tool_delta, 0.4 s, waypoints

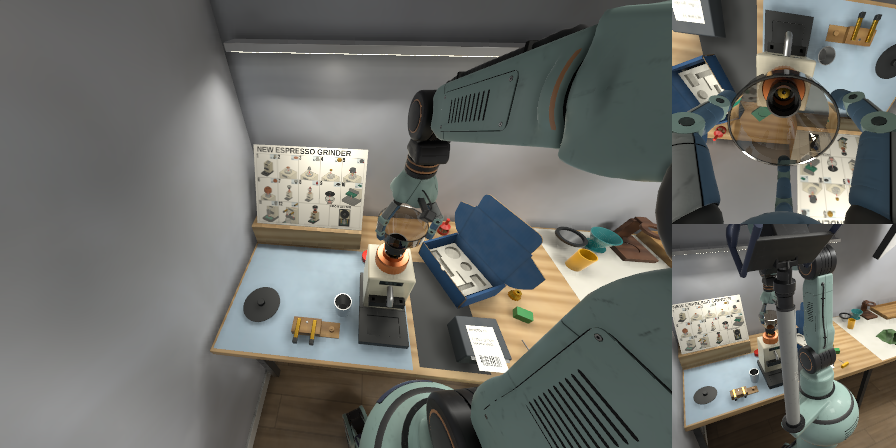R 160 389 373, 0 100 2, -87 -1 48, 113, tips 0 -65 147, 57 31 147, -56 32 147. Base. Camera 1557, 0 72 69, 100 0 0

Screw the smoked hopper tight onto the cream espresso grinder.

R500501509500500500485t500509501i486492501m515494501 B500500500
